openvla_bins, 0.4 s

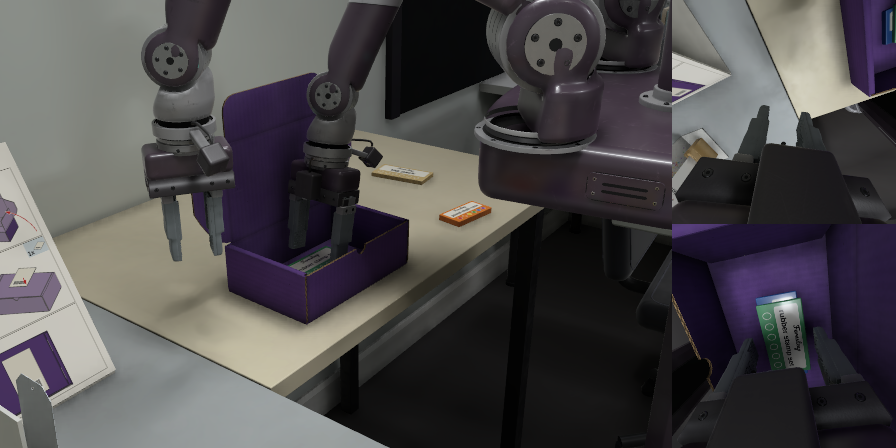R -27 33 1155, -10 96 25, -77 -24 59, 70. L -165 24 921, 2 92 40, 95 -14 28, 36. Base. Camera 543, -1 -92 -40

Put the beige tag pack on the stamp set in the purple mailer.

137 74 116 155 137 110 190 128 128 128 128 128 128 97 128 128 128
